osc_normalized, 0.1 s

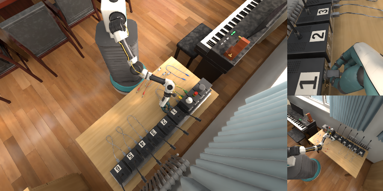R 389 -736 54, 39 -57 -73, -89 -44 -14, 2, tips 9 36 123, 15 62 126, 7 45 62, -11 43 55, -22 42 51. Base. Camera 173 -1008 1199, 2 35 -94, 100 -5 0

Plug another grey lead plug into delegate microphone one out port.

[0.000, 0.000, 0.000, 0.000, 0.000, 0.000, 1.00, 0.000, 0.000, 0.000, 0.000, 0.000, 0.000, 0.000, 0.000, 0.000, 0.000, 0.000, 0.000, 0.000, 0.000, 0.000, 0.000, 0.000, 0.000]
